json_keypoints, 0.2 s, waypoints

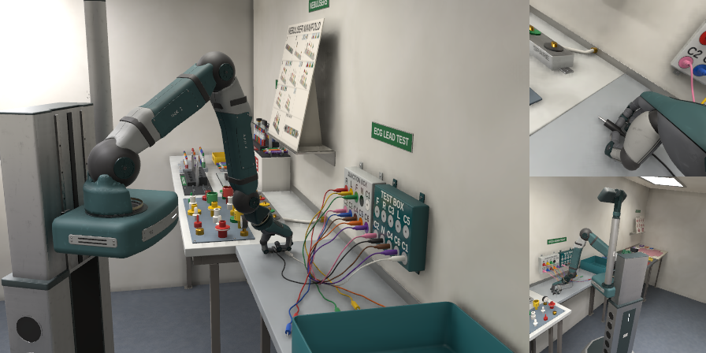R 350 407 -5, -14 23 -96, 85 52 0, 2, tips 18 33 106, 18 58 108, 6 43 74. Base. Camera 652 -1091 575, -21 95 -22, 98 22 0
{"arm": {"points": [367.3, 379.4, 111.0, 340.6, 401.1, -4.5, 359.7, 412.9, -4.6], "thumb": [17.9, 33.2, 105.9], "index": [18.4, 57.6, 107.5], "middle": [6.4, 43.5, 73.9]}, "base": [0.0, 0.0, 0.000]}

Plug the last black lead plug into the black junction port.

{"arm": {"points": [367.3, 379.5, 110.4, 341.7, 401.8, -5.1, 358.7, 412.2, -5.1], "thumb": [17.9, 38.2, 102.9], "index": [19.4, 52.6, 104.5], "middle": [6.4, 43.5, 71.0]}}
